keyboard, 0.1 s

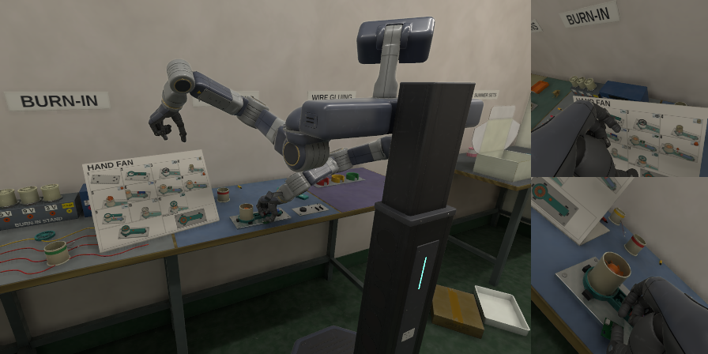R 4 515 988, -13 99 10, -63 -16 76, 5, tips 18 33 107, 18 61 108, 6 43 74, -10 41 66, -21 39 60. L -300 176 905, 13 93 35, 94 1 -35, 37, tips 15 -11 124, 15 -82 126, 7 -44 74, -10 -40 66, -21 -39 60. Base. Camera 533, 0 32 95, 100 -1 0

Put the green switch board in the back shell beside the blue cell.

R> f1 i1 q1
